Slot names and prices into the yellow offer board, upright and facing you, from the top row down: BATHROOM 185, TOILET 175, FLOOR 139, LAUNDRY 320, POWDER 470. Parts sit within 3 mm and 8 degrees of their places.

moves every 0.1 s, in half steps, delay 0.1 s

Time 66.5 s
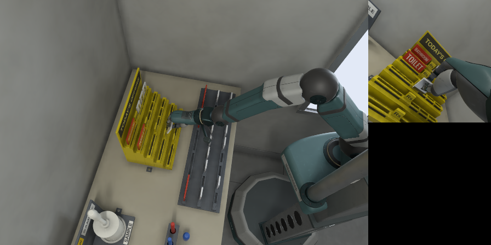C563 R492767386461591513411459520000t515540624i517556625m506545562e596664361

R438484571510506515500
R443494551509502513500
R451502531507500510500
R464508517
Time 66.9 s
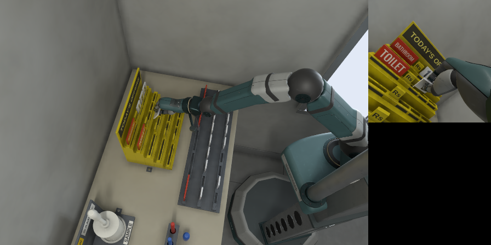C563 R480765399453586520416449520000t515540624i517556625m506545562e591672367

R477506508502500504500
R490504503
R497504499501500502500
R500504500
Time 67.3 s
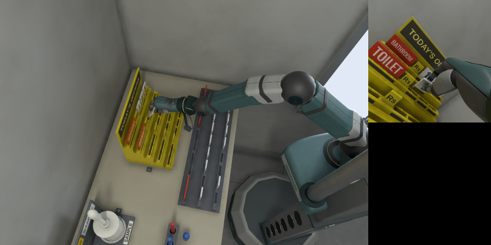C563 R475766401451585521417448520000t515540624i517556625m506545562e587676368

Rt503509497
hold
R502500499
hold
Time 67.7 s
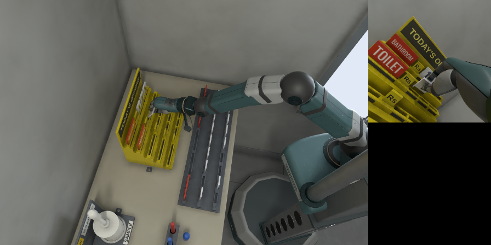C563 R475766401451585522417447519000t516540624i517556625m506545562e587677368

hold
R502508499503500505500
R504516500505500509500
R506518499504500507500
R502512499
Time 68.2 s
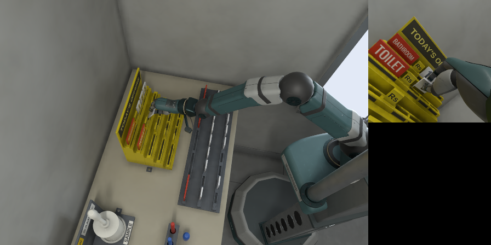C563 R476768401449583523419444518000t516540624i517556625m506545562e586678368

R499506494
R497504490499498498500
R494500492495498487500
R490498498491500475500
